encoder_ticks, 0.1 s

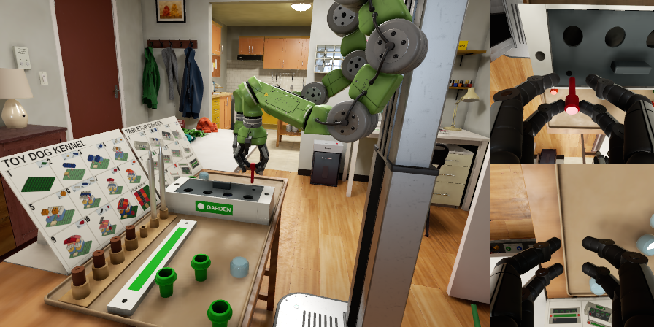R joints 12 -21 62 52 143 113 42, 457 -275 127, 0 0 -100, 0 100 0, 24, tips 18 -20 146, 18 20 147, -18 20 147, -18 -20 146. L joints -25 -34 46 94 53 -125 -107, 337 33 166, 1 -19 -98, 100 4 1, 30, tips 18 23 147, 18 -23 147, -18 -15 145, -18 15 144. Torso joints 835. Base. Camera 140 927 453, 23 -93 -29, -97 -25 3
2179,1807,2754,2637,3674,3332,2521,24,18,-20,146,18,20,147,-18,20,147,-18,-20,146,1765,1660,2570,3117,2656,627,830,30,18,23,147,18,-23,147,-18,-15,145,-18,15,144,835,0,0,2048

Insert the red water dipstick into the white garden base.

2179,1807,2754,2637,3674,3332,2521,24,18,-19,147,18,19,147,-18,20,147,-18,-19,146,1756,1671,2547,3107,2647,653,799,31,18,23,147,18,-23,147,-18,3,137,-18,-3,137,835,0,0,2048
